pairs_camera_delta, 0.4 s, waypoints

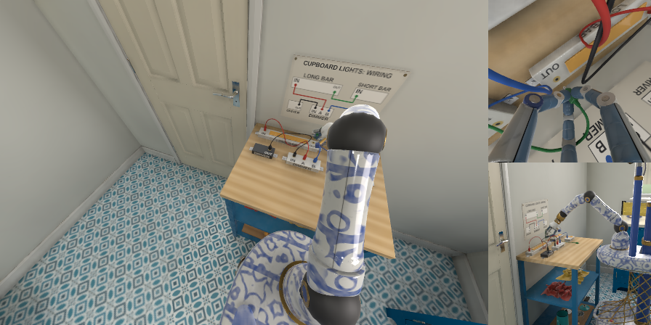R 369 -132 819, -12 -2 99, -16 -99 -4, 6, tips 0 -7 144, 12 5 146, -12 5 145. Base. Camera 661, 0 -60 -80

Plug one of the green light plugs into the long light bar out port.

position x=+0 y=+4 z=+7 rotation rx=+0.2 ry=+0.1 rz=+0.3 grip=-6 thumb thumb_x=+0 thumb_y=+4 thumb_z=-2 index index_x=-12 index_y=-5 index_z=-6 middle middle_x=+12 middle_y=-4 middle_z=-6 | base forward=+0 left=+0 turn_left=+0.0
